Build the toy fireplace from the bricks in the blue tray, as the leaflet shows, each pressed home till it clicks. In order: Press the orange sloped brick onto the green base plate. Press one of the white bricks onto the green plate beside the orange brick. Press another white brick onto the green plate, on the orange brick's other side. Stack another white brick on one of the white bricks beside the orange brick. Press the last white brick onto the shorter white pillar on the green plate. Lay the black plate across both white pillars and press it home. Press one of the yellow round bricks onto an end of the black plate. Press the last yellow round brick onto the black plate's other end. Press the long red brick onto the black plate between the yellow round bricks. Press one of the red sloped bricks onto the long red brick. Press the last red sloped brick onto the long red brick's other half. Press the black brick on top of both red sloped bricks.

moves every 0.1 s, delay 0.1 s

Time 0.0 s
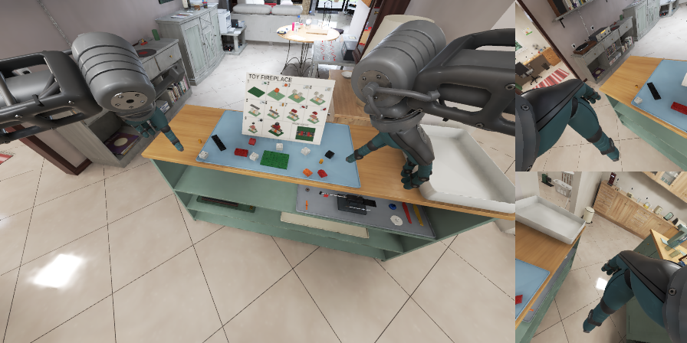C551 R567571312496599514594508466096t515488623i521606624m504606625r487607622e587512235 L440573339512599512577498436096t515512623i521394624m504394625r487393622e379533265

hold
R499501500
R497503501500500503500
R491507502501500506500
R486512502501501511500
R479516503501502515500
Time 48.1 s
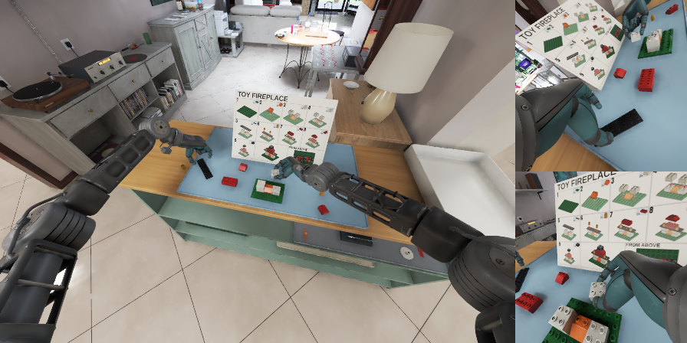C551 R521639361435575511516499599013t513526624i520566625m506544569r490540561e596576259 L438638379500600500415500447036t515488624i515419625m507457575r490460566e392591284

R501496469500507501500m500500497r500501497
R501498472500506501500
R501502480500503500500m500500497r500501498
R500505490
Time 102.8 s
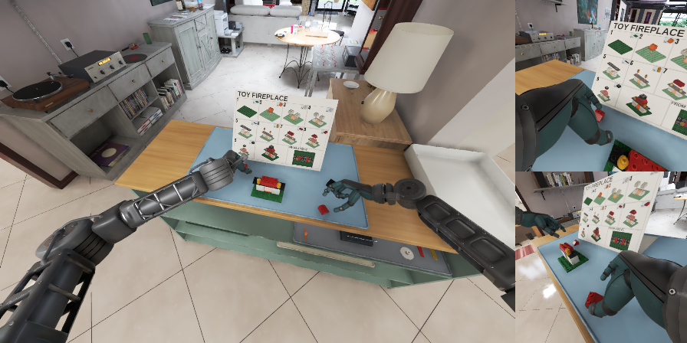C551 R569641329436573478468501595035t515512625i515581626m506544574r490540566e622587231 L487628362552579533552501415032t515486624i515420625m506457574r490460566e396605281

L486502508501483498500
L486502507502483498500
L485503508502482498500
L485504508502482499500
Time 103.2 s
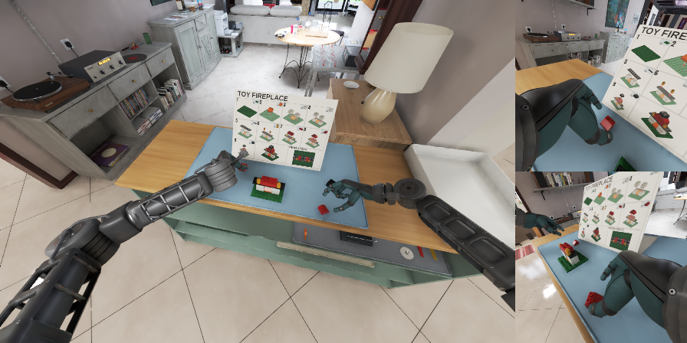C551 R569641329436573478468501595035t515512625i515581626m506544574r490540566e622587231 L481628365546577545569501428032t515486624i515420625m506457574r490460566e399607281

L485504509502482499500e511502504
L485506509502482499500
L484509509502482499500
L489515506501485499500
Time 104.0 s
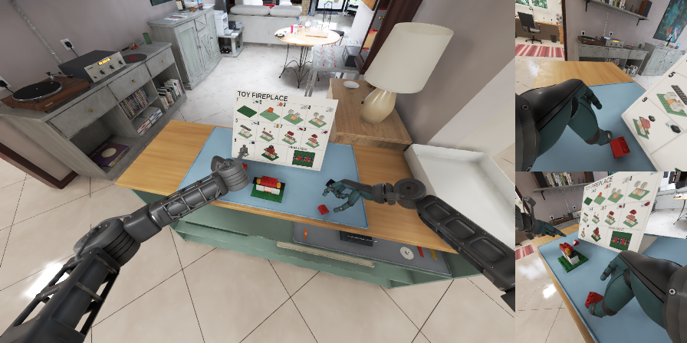C551 R569641329436573478468501595035t515512625i515581626m506544574r490540566e622587231 L470635372523573565594500467032t515486624i515420625m506457574r490460566e409611283

hold
hold
R499505497t500506500i500495500
R497510495500500499500
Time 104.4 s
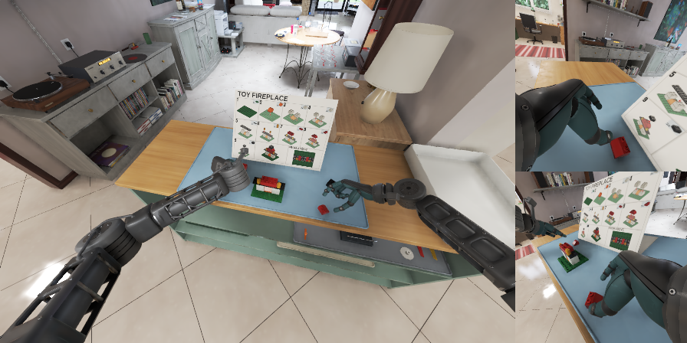C551 R569641329436573478468501595035t515512625i515581626m506544574r490540566e622587231 L470635372522573565594501467032t515486624i515420625m506457574r490460566e409611283

R495512494i500495500
R494512495500500499500t500504500i500494500
R495511496t500504500i500494500
R495510497t500504500i500494500
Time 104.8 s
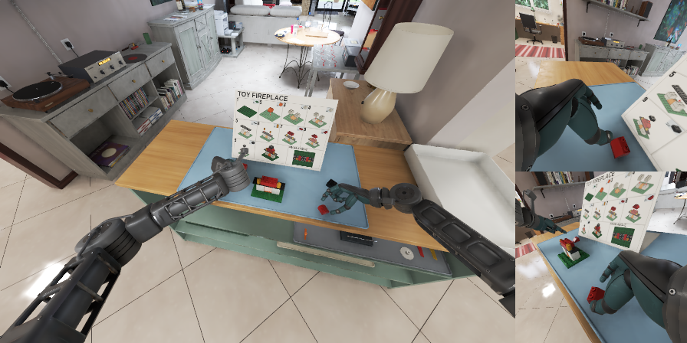C551 R568644327437574478468501595027t515518625i515576626m506544574r490540566e622588230 L470635372522573565594501467032t515486624i515420625m506457574r490460566e409611283

R495508498t500504500i500494500
R496507499t500505500i500494500
R498504499t500505500i500494500
Rt499502500i499498500
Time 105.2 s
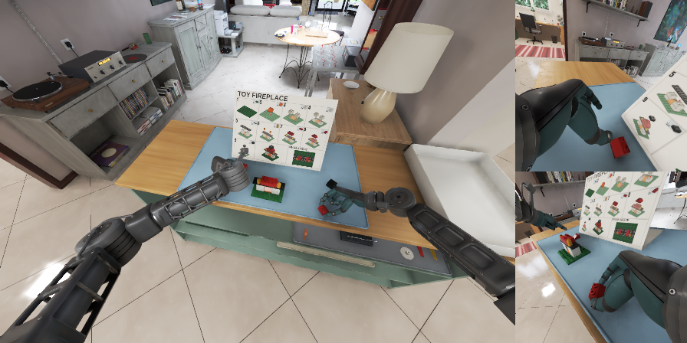C551 R566649326437574478468501595018t516523625i515568626m506544574r490540566e622590230 L470635372522573565594501467032t515486624i515420625m506457574r490460566e409611283

Rt500512497i501487496m500500499r500500499
Rt502524493i504475491m500500497r500500497
Rt503533488i506467486
Rt503532488m500500497r500500497
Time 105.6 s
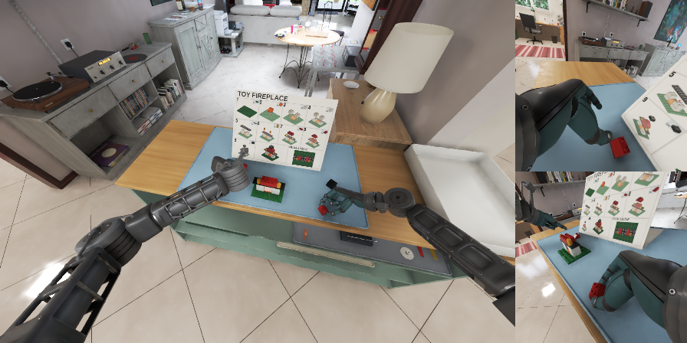C551 R566649326437574478468501595015t515525625i515566626m506544573r490540565e622590230 L470635372522573565594501467032t515486624i515420625m506457574r490460566e409611283

R500494500t503533488i505467486m500500497r500500497
R500483500m500500497
R498469500500503500500m500500497r500500497
R496458501500507500500e510476492 L500500500
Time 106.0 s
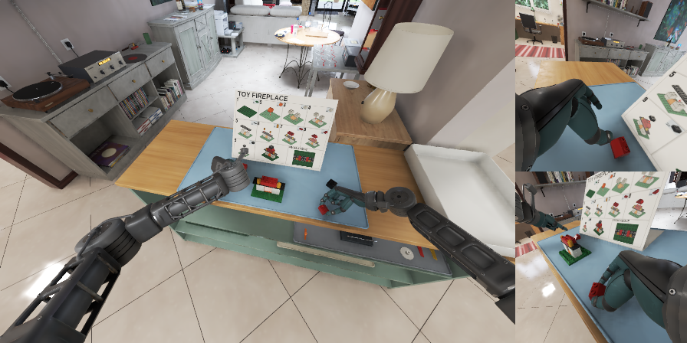C551 R565646326437574478468501595014t515525625i516565626m506544569r490540561e623589229 L470635372522573565594501467032t515486624i515420625m506457574r490460566e409611283

R486456505500511500500m500500497r500501497
R472462512500514500500
R460475517499516500500t504533487m500500497r500501498
R454487519499517500500
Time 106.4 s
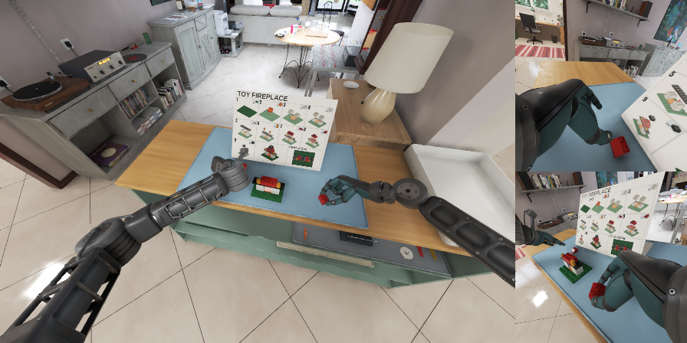C551 R560629329435574487482501598014t515525625i516565626m506544566r490541558e625579227 L470635372522573565594501467032t515486624i515420625m506457574r490460566e409611283

R455495519500517500500m500501498r500501498e484466527 Le500500500
R462497516501514500500e481461527
R469498513500512500500e479464525
R472499512500511500500e482482520
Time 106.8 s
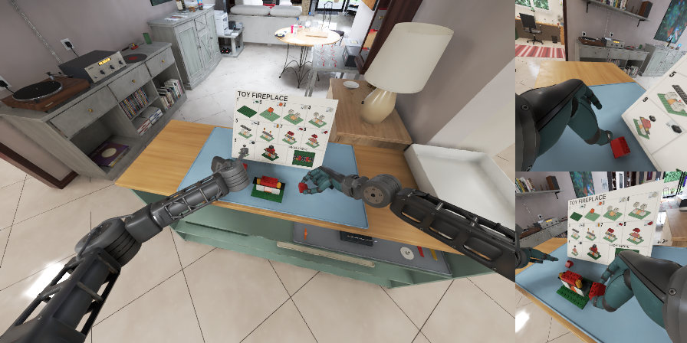C551 R543626336433574501501500600014t515526624i516566626m506545563r490542556e620567237 L470635372522573565594501467032t515486624i515420625m506457574r490460566e409611283

R467499514500511500500e483504520
R461499517500513501500e481521523
R460499519501512501500e478523524
R465501517501510501500e478519522
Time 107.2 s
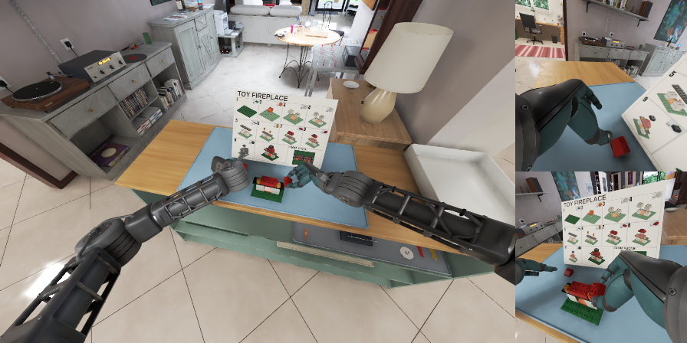C551 R528625343434574512519500598014t515526624i516566626m506545563r490542556e612566246 L470636372522573565594501467032t515486624i515420625m506457574r490460566e409611283

R476505511500506500500e482513516
R488508506500503500500e489508508
R496509502
R500505501
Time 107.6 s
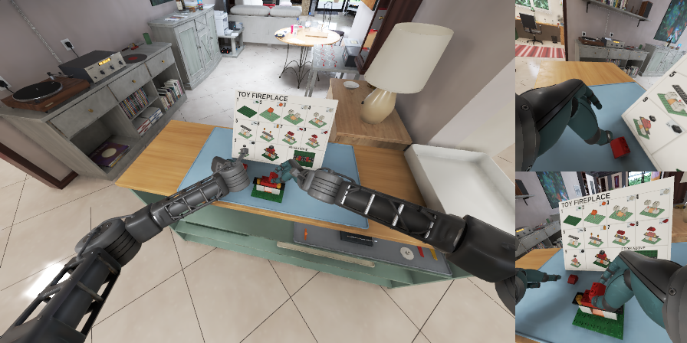C551 R517626348435574519528500596014t515526624i516566626m506545563r490542556e604571253 L470636372522573565594501467032t515486624i515420625m506457574r490460566e409612283

R500502500
R500501500
hold
hold
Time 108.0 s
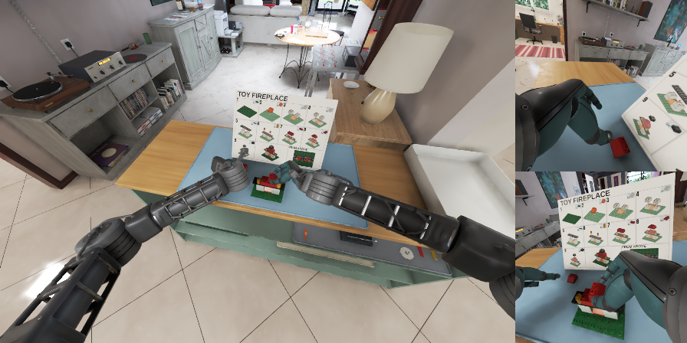C551 R517628349435574519528500596014t515526624i516566626m506545563r490542556e604572254 L470635372522573565594501467032t515486624i515420625m506457574r490460566e409611283

hold
R501501499500501500500
hold
R501502498500501500500
R502502499500502500500
R502502499
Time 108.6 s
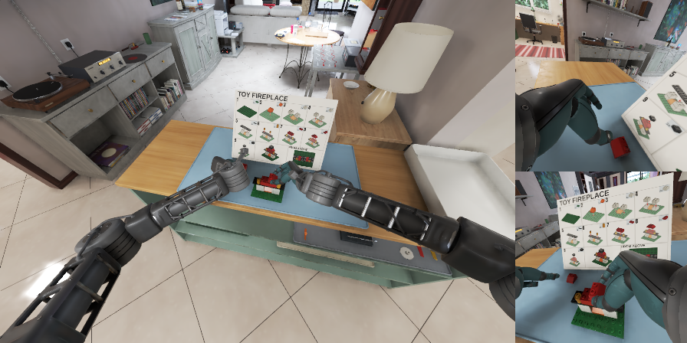C551 R517629348435574520529500596014t515526624i516566626m506545563r490542556e604573253 L470635372522573565594501467032t515486624i515420625m506457574r490460566e409611283

R501501499
R500501500
R499502501t505532488i505467485r499501500
R499503502
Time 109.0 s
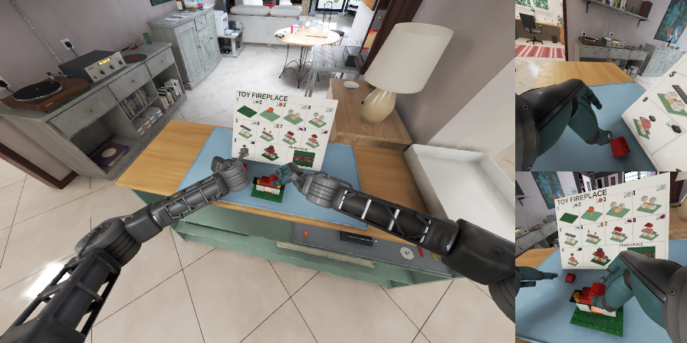C551 R518629348436574521531500595014t515526624i516566626m506545563r490542556e605574253 L470635372522573565594501467032t515486624i515420625m506457574r490460566e409611283

R499504502
R500504502
R500504502
R501503501
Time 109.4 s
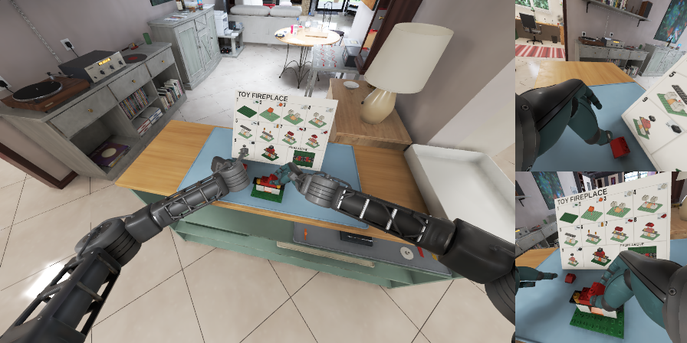C551 R517630349435573521530500595014t519525625i515565625m506545563r489543556e604574253 L470635372522573565594501467032t515486624i515420625m506457574r490460566e409611283

R502503499t499533487i506469486
R501503499
R499504498
R500508498
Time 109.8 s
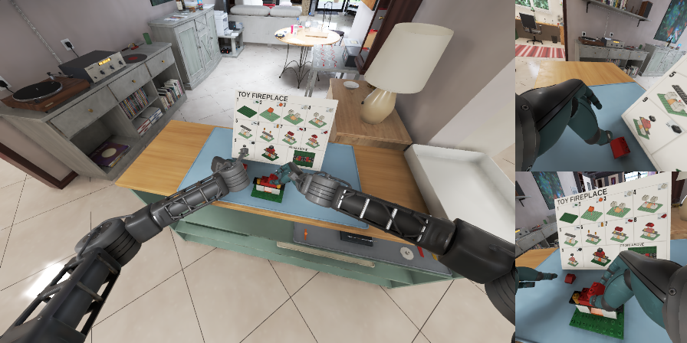C551 R517630349435573521530500595015t519525625i515565625m506545563r489543556e604575253 L470635372522573565594501467032t515486624i515420625m506457574r490460566e409611283

R501513498
R501518497
R501521496
R501521495
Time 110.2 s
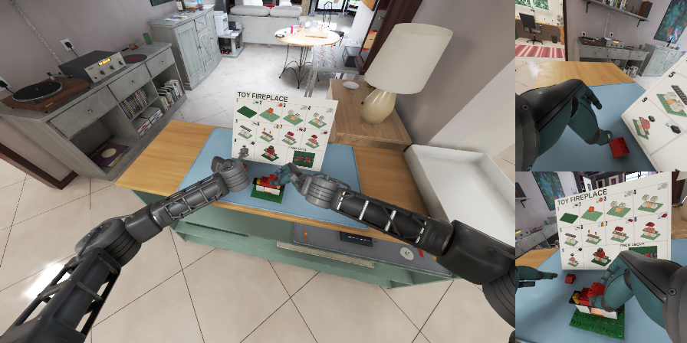C551 R517631349435573521530499595015t520524624i515564625m506545563r489543556e604576253 L470635372522572565594501467032t515486624i515420625m506457574r490460566e409612282

hold
hold
hold
R500509497
R500500499e496491504
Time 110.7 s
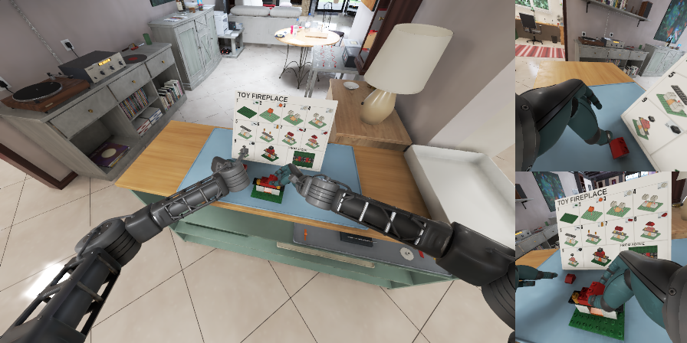C551 R517631349434572522530498595015t522524624i516563625m506545563r489543556e605577252 L470635372522572565594501467032t515486624i515420625m506457574r490460566e409612282

R500496498
R501495497
R500496497t501533488i506469486
R500497499
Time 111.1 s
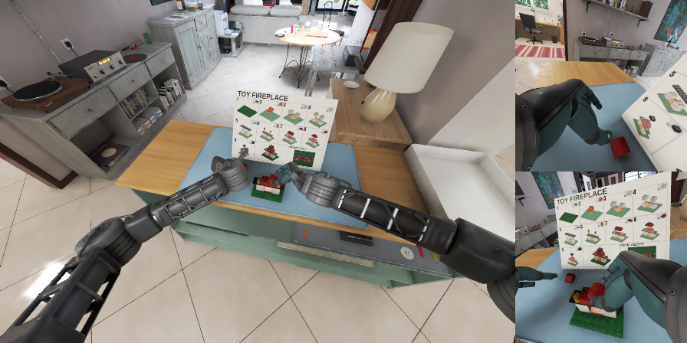C551 R517629348435574521530500595015t518525624i515564625m506545563r489543556e604574253 L470635372522573565594501467032t515486624i515420625m506457574r490460566e409611283

hold
hold
hold
Rt503533488
hold
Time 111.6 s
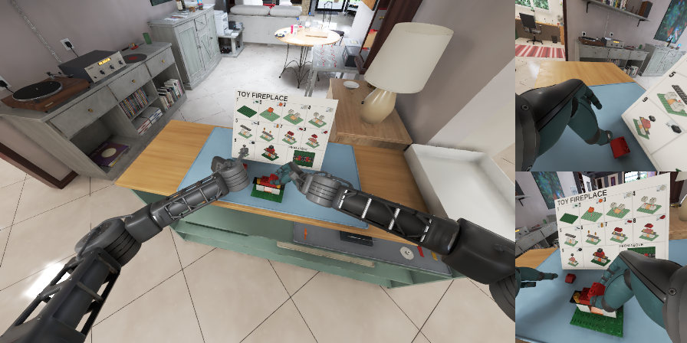C551 R518629348436574521530500595015t518525624i515564625m506545563r489543556e605573253 L470635372522573565594501467032t515486624i515420625m506457574r490460566e409611283

hold
R500501500501497500500
R501501501503493501500
R502501501503493501500
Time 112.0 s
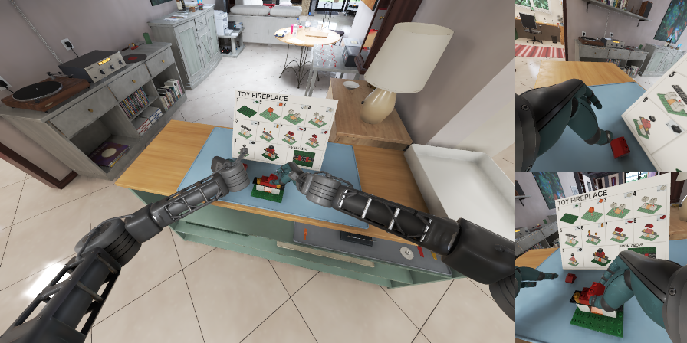C551 R517629348435574520530500595015t520525624i515564625m506545563r489543556e605573253 L470635372522573565594501467032t515486624i515420625m506457574r490460566e409611283

R501501500502495501500
R499501500502497500500
R499503501
R499504502500499500500
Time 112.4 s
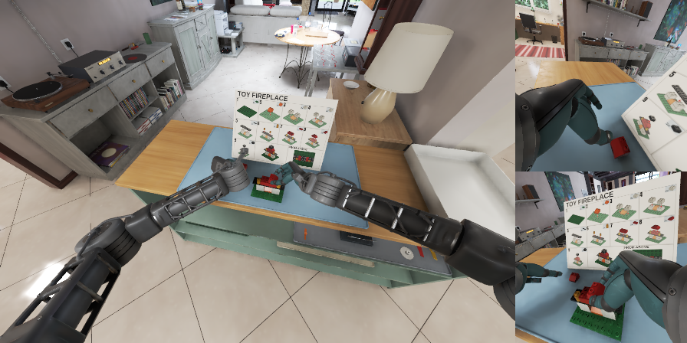C551 R518629348433572518521496598015t520525624i515564625m506545563r489543556e606573252 L470635372522573565594501467032t515486624i515420625m506457574r490460566e409611283

R499504502
R499503503
R500502502
R501502501
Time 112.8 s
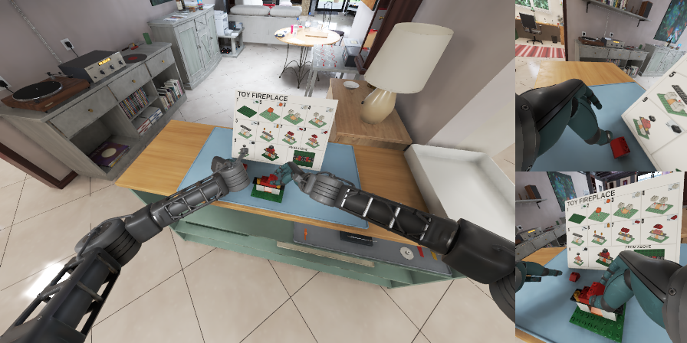C551 R517630349433572517520496598015t521524624i515564625m506545563r489543556e605574253 L470635372522573565594501467032t515486624i515420625m506457574r490460566e409611283

R502502500
R501501499
R500502498
R500507498
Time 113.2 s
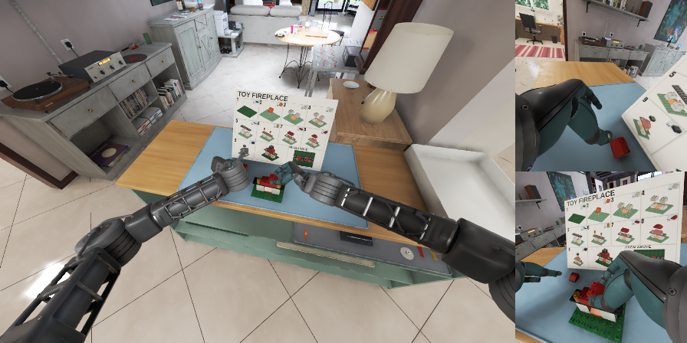C551 R518630349433572517521496598015t521525624i515564625m506545563r489543556e605574253 L470635372522573565594501467032t515486624i515420625m506457574r490460566e409611283

R500512498
R500516497
R500519496
R499517496
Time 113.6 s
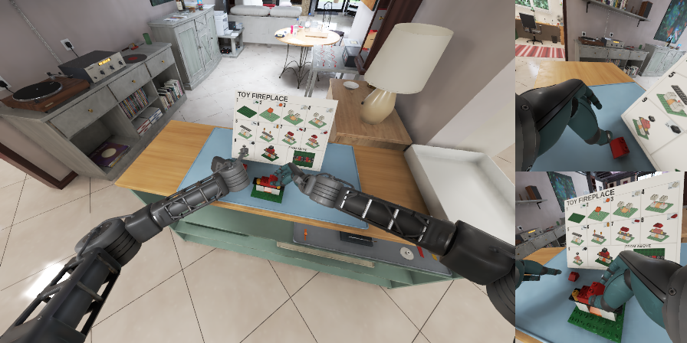C551 R518632349433572517520495598015t521524624i515564625m506545563r489543556e605576252 L470635372522572565594501467032t515486624i515420625m506457574r490460566e409612283

Rt497534488
hold
hold
R499508498t498518496i502484495 L507505500t500502500i500499500
R500501500t501500500i500499500e497492503 L514509501
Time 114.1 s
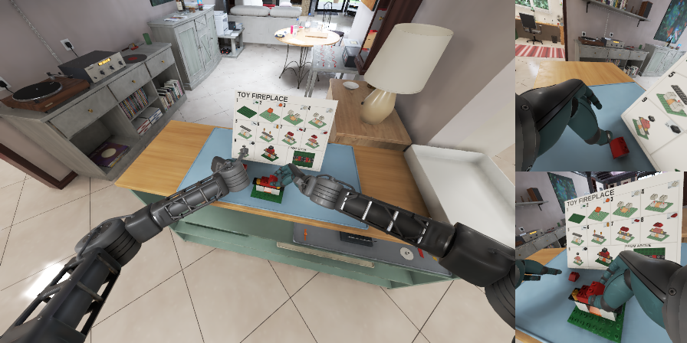C551 R518632349432571518520495598015t522524624i516564625m506545563r489543556e605577252 L470635372522572565594501467032t515486624i515420625m506457574r490460566e409612282

R500501500t501498500i500502500e497493503 L520512501500500499500
R500501500t501497500i500504500e498497502 L520511502e518501504
R499499500t498492499i500510500m500499503r500499502 L517509503
R500495501t495488499i500517500m500499506r500499505 L513506503
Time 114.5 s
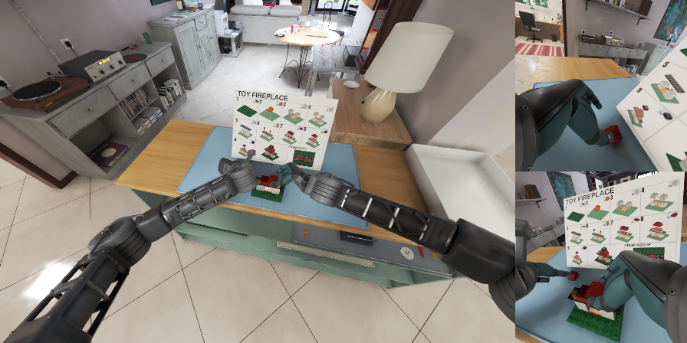C551 R518632349433572517520496598019t522521625i516567625m506545563r489543556e605574253 L477639373523572565594500467034t515487624i515419625m506457574r490460566e415613284

R503487500t495492500i500513500m500500506 L508505501
R510479498500501500500t496497500i500506500m500500506r501499505 L503502500
R525481498500504500500t497500500m500500505r501499505
R540490499499508500500m500499504e520493482
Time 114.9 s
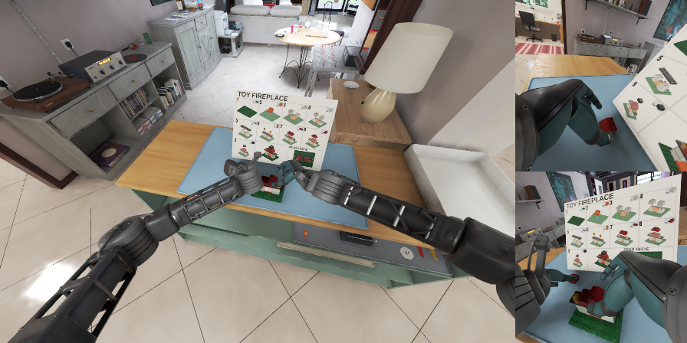C551 R520627349433572517521496598036t517511624i516582625m506544570r489542561e606571252 L481642374523572565594500467034t515487624i515419625m506457574r490460566e419613284

R550502499499512500500r500499503e522501479
R553509500499514499500i499500500r500499502e521506479
R554515500499516499500m500500501e519512478 Le500503500
R553513500499517500500e517511479
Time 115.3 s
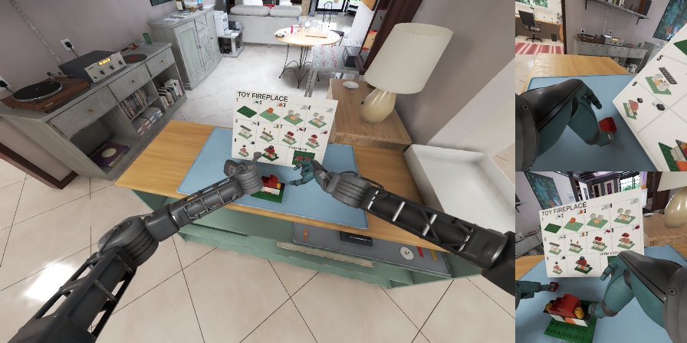C551 R539626349437573526536497593035t515512624i515581625m506543574r490541565e615571244 L481642374523572565594500467034t515487624i515419625m506457574r490460566e419613284

R553514500499517500500e515510480
R553514500499517500500
R552514500499516500500
R550514500499515500500
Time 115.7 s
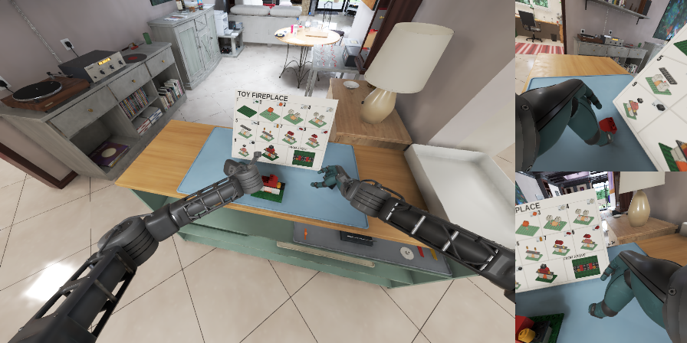C551 R561632349445573540557498582035t515512624i515581625m506543574r490540566e621575235 L481641374523572565594500467034t515487624i515419625m506457574r490460566e419613284

R544513501499512500500e506503490
R536512502500510500500
R524511504500507500500
R513512504500504500500
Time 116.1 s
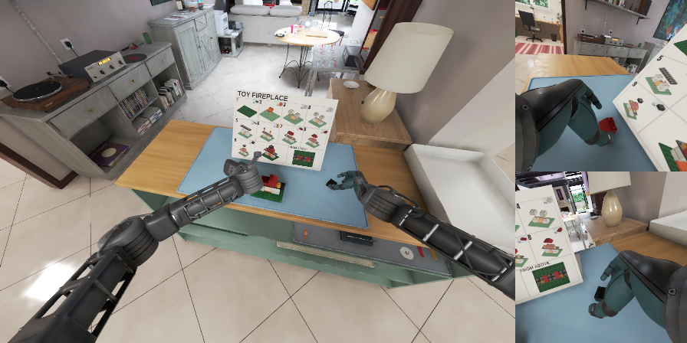C551 R578637349452574548570499572035t515512624i515581625m506543574r490540566e624578230 L481641374523572565594500467034t515487624i515419625m506457574r490460566e419613284

R505508503500502500500
hold
hold
hold
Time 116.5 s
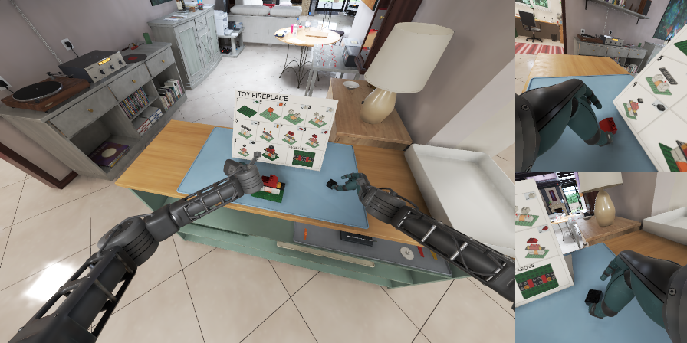C551 R584641351455574550574500567035t515512624i515581625m506543574r490540566e624580231 L481641374523572565594500467034t515487624i515419625m506457574r490460566e419613284

L501504503t500494500i500505500
L502509505
L503512506499501501500
L503511506t500496500i500504500
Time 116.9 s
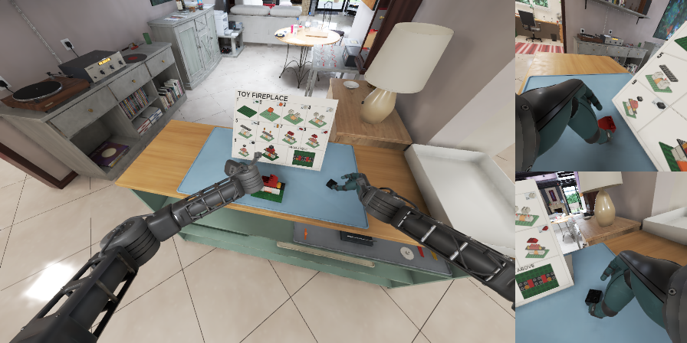C551 R584641351455574550574499567035t515512624i515581625m506543574r490540566e623580231 L481644375523572565594500467028t515483624i515424625m506457574r490460566e420614284

L502509506t500497500i500504500
L502507505t500497500i500504500
L501507504t500497500i500504500
L501506503t500496500
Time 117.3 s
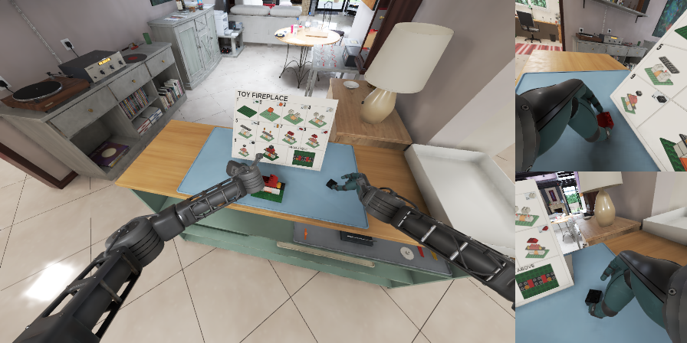C551 R584641351455574550574499567035t515512624i515581625m506543574r490540566e623580231 L482647377523573564594501466022t515479624i515428625m506457574r490460566e422614284

L501504502i500503500
Lt500496500i500503500
Lt500496500i500503500
Lt500496500i500499500
L500498500t501490498i501510498m500500499r500500499
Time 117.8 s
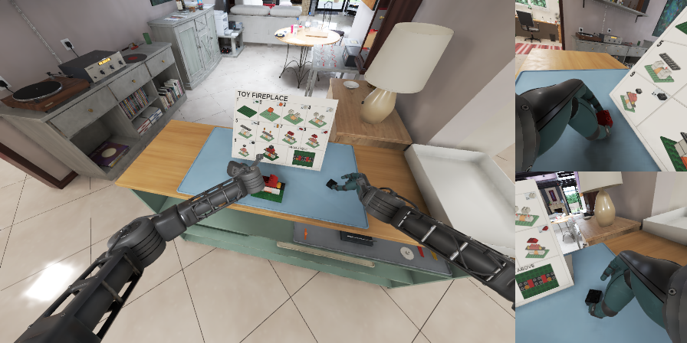C551 R584641351455574550574499567035t515512624i515581625m506543574r490540566e623580231 L483649378523573564594501466017t515475624i516431625m506457574r490460566e424615284

L500490500t502479493i503522493m500500497r500500497e497494503
L499480500501502500500t503471489i505532488e494491505
L499473501501508500500i504530488m500500497r500500497
L499473500500514500500t503470489i506531488m500500497r500500497
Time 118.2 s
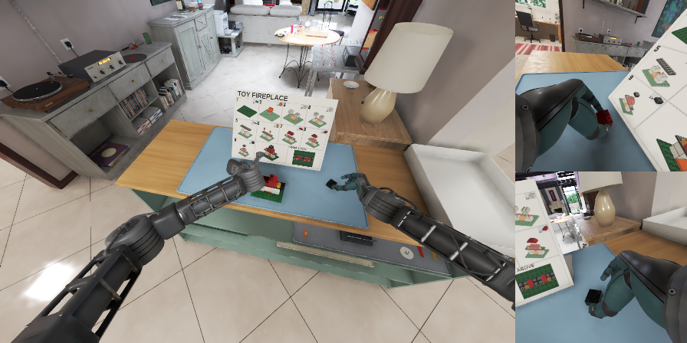C551 R584641351455574550574499567035t515512624i515581625m506543574r490540566e623580231 L483645378523573565594501465013t516472624i515432625m506456571r490460564e422613285

L499475498500518500500m500500497r500500497
L501478496500519500500m500500497r500500497
L504481494500519500500
L506484493500519500500t504469488m500500497r500499497e476490497
